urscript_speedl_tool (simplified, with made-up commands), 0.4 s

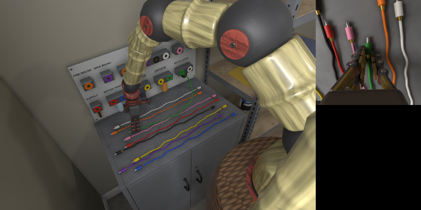R -211 760 640, -12 99 -11, -33 7 94, 12. Base. Camera 781, -8 68 73, 99 11 0

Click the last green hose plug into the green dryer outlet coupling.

speedl(in_tool([-0.012, 0.005, -0.039, 0.00, -0.01, 0.08]), a=5)
rq_move(254)
set_base([0.000, 0.000, 0.000])
